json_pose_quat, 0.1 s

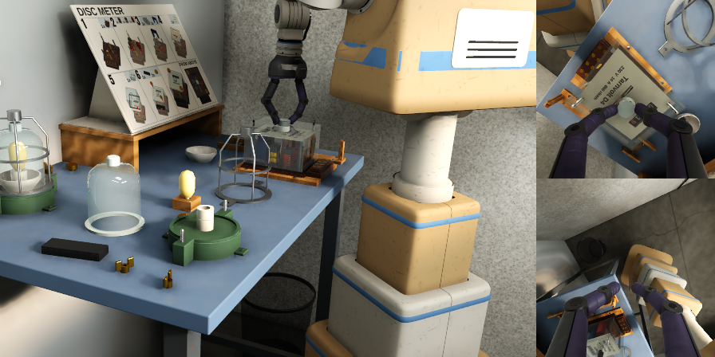R 302 -176 230, 0 0 -100, -96 -27 0, 15, tips 0 -16 146, 0 15 147. L 292 179 123, 1 0 -100, 8 100 0, 22, tips 0 20 145, 0 -18 145. Base. Camera -868 858 413, 83 -46 -31, -47 -88 5
{"right": {"position": [0.302, -0.176, 0.230], "rotation": [0.001, -0.796, 0.605, -0.001], "gripper": 0.015, "thumb": [0.000, -0.016, 0.146], "index": [0.000, 0.015, 0.147]}, "left": {"position": [0.292, 0.179, 0.123], "rotation": [0.003, 0.042, 0.999, 0.001], "gripper": 0.022, "thumb": [0.000, 0.020, 0.145], "index": [0.000, -0.018, 0.145]}, "base": [0.000, 0.000, 0.000]}

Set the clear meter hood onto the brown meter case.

{"right": {"thumb": [0.000, -0.017, 0.146]}, "left": {"position": [0.292, 0.179, 0.124], "gripper": 0.016, "thumb": [0.000, 0.021, 0.145], "index": [0.000, -0.017, 0.145]}, "base": [0.000, 0.000, -0.001]}
